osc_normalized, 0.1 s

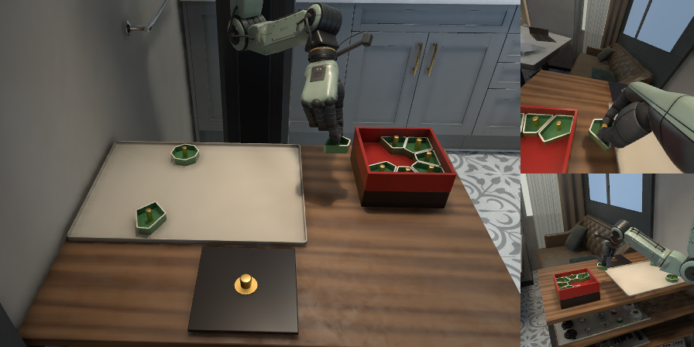R 482 284 155, 15 31 -94, 96 -27 7, 1, tips 19 42 149, 22 69 150, 8 54 75, -13 51 67. Camera 1348 238 707, -78 -12 -62, -15 99 0

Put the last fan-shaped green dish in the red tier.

[-0.035, 0.116, 0.008, 0.000, 0.000, 0.099, 1.00, 0.000, 0.000, 0.000, 0.000, 0.000, 0.000, 0.000, 0.000, 0.000, 0.000, 0.000, 0.000]
